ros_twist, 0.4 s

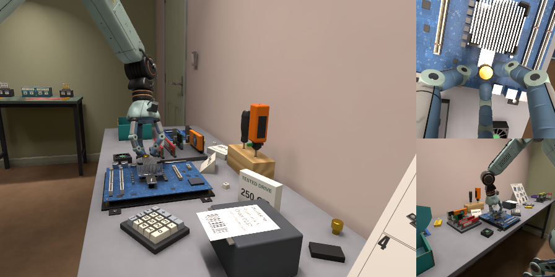R 361 201 75, 0 -35 -94, -97 24 -9, 24, tips 0 -20 146, 18 10 147, -17 10 147. Base. Camera 293 -525 303, 33 91 -25, 94 -33 4

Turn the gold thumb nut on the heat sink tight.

twist: {linear: {x: 0.001, y: -0.006, z: -0.019}, angular: {x: -0.01, y: 0.72, z: 1.91}}
gripper: {position: 0.024}
thumb: {thumb_x: 0.000, thumb_y: 0.000, thumb_z: 0.000}
index: {index_x: 0.000, index_y: 0.000, index_z: 0.000}
middle: {middle_x: 0.000, middle_y: 0.000, middle_z: 0.000}
cmd_vel: {linear: {x: 0.000, y: 0.000}, angular: {z: 0.000}}
